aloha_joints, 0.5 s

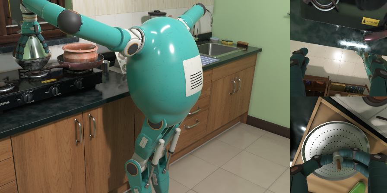R joints 58 108 -81 108 94 -53 78, 319 -546 31, 3 -7 -100, 44 -89 7, 13, tips 0 -19 129, 12 10 131, -12 13 130. L joints 34 111 -11 96 -68 99 -79, 353 509 298, 0 0 -100, 0 -100 0, 126, tips 0 75 145, 12 -74 147, -12 -74 147. Torso joints 475. Base. Camera -912 1399 661, 54 -76 -36, -81 -59 3
[0.596, 1.944, -0.200, 1.675, -1.183, 1.733, -1.371, 1.00, 0.000, 0.075, 0.145, 0.012, -0.074, 0.147, -0.012, -0.074, 0.147, 1.014, 1.886, -1.419, 1.878, 1.639, -0.921, 1.370, 0.10, 0.000, -0.019, 0.129, 0.012, 0.010, 0.131, -0.012, 0.013, 0.130, 0.475, 0.000, 0.000, 0.000]

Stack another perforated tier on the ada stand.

[0.596, 1.942, -0.199, 1.674, -1.184, 1.734, -1.371, 1.00, 0.000, 0.075, 0.145, 0.012, -0.074, 0.147, -0.012, -0.074, 0.147, 1.081, 1.988, -1.327, 1.934, 1.725, -1.069, 1.335, 0.00, 0.000, -0.008, 0.123, 0.012, 0.000, 0.124, -0.012, 0.002, 0.124, 0.475, 0.000, 0.000, 0.000]
